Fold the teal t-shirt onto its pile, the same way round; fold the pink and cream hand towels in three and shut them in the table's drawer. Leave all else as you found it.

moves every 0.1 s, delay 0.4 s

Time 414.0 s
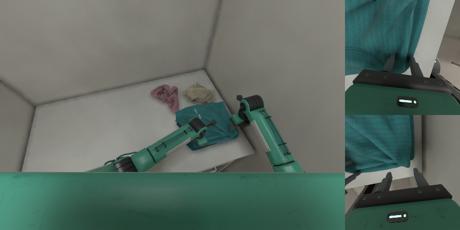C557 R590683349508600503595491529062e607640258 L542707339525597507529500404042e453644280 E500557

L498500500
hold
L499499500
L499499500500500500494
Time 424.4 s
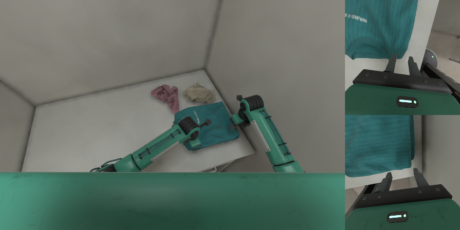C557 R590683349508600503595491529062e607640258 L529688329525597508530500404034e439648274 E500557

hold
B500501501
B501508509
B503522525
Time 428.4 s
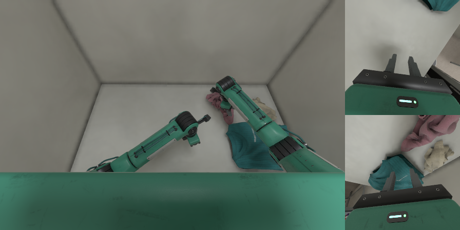C557 R587680374543590491549485586041e602628292 L527679328525597507529500404034e436647275 E500557

R496496516495487494497
R496496516495487494500
R497496516495487494500
R497496515495487495500
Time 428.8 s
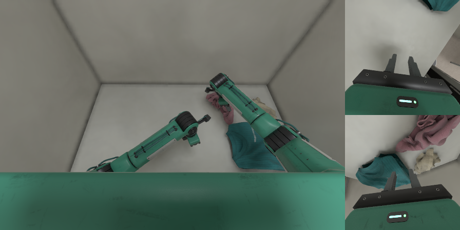C557 R586679380552585492532489594036e597623300 L527679328525597507529500404034e436647275 E500557

R497496515495488495500
R497497509497493496500
R498498502499498499497
R500499498500500500500
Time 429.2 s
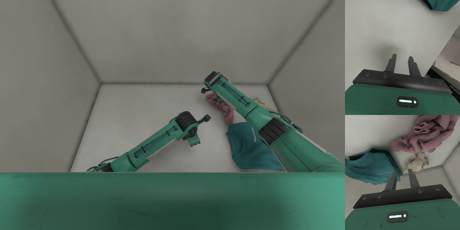C557 R585677389561579497509496599033e593619307 L527679328525597507529500404034e437647275 E500557

R500499498
hold
hold
hold
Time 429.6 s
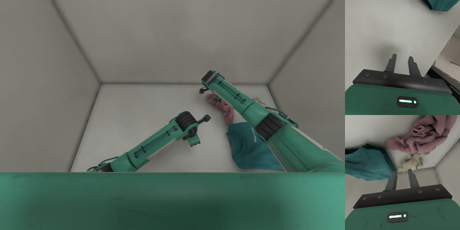C557 R584677392564577499501501600030e590617310 L527679328525597507529500404034e437647275 E500557

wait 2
R499502499e498503501 L499503499e501503501
R499509499e498510501 L499510499e501510501
R499516499e498517501 L499517499e500517502
R500522499e497520501 L499522499e500520501
R500525499e496521501 L499525499e500521500
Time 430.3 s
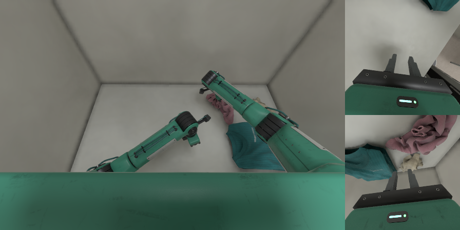C557 R584677392564576499501500600030e590617310 L527679328525597507529500404034e437647275 E500557

R499522499e497521501 L499523499e501520501
R498520498e498521501 L499521499e501521501
R499520498e498521501 L499521499e501521501
R499519499e498520501 L499519499e501520502
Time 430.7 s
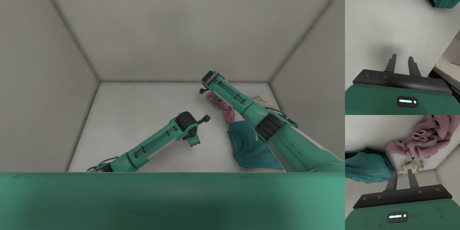C557 R584677392564577499501500600030e589618310 L527679328525597507529500404034e436648275 E500557

R499518499e498520502 L499519499e500520502
R499520499e497521502 L499521499e500521501
R500520499e498521501 L499520499e501521501
R499517499e499520501 L500517499e501520502
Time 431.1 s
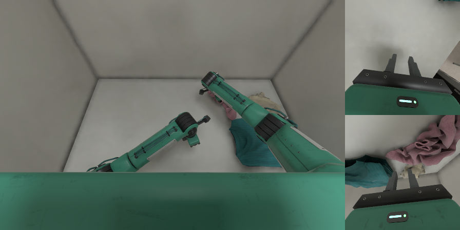C557 R584679392564576499501500600030e589617310 L527681328525597507529500404034e436647275 E500557

R499511499e501516502 L500511499e501517503
Re500507502 L499504499
hold
hold
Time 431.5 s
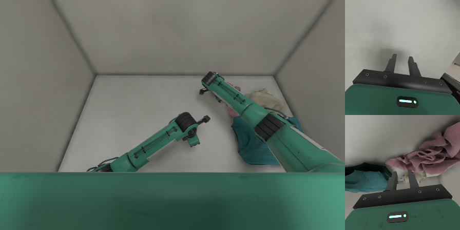C557 R584679392564576499501500600030e589618310 L527681328525597507529500404034e436648275 E500557

hold
hold
R505508502 L500500499
R510516504
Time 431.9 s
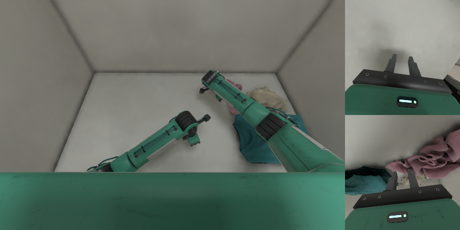C557 R584677392564577499501500600030e590617310 L527678328525597507529500404034e436647275 E500557

R511517504
R510515502
R510514501
R510513499
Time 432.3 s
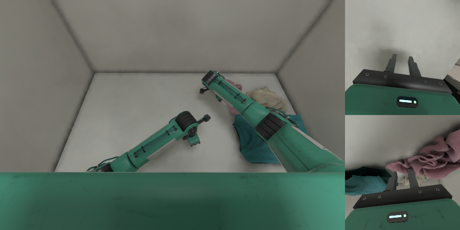C557 R585678393564576499501500600030e589617311 L527679328525597507529500404034e437647275 E500557

R509509499
R507507498
R503503499
hold
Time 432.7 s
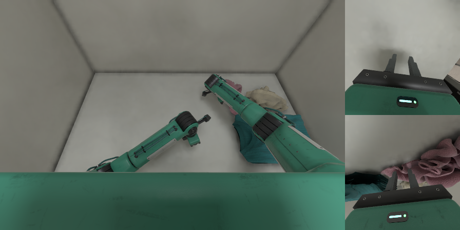C557 R590686394564576499501500600030e587617311 L527679328525597507529500404034e437647275 E500557

R499498499
R499498498500499500493
hold
hold
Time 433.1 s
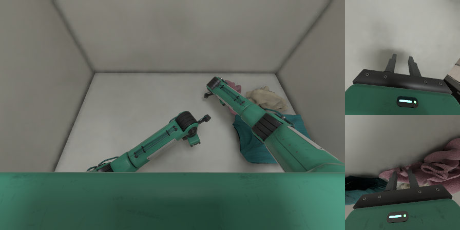C557 R593690394564576499501500600030e587618311 L527679328525597507529500404034e436647275 E500557

hold
R499499499501501500490
R499499499501500500490
R499499498500500500500
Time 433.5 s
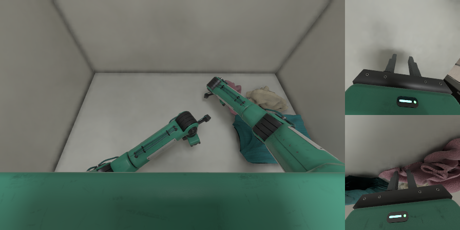C557 R593689394564577500500500600023e587618310 L527679328525597507529500404034e437647275 E500557

hold
hold
R500498499500500500493
hold
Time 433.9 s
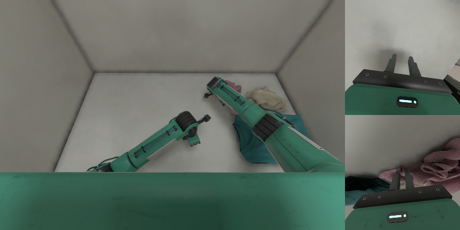C557 R593689394564577500500500600015e588618310 L527679328525597507529500404034e437647275 E500557

hold
R499499498500500500494
R499499498500500500494
hold
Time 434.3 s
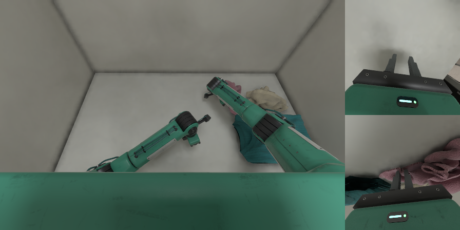C557 R593689394564577500501500600011e588618310 L527679328525597507529500404034e437647275 E500557

hold
hold
R499499498500500500490
hold
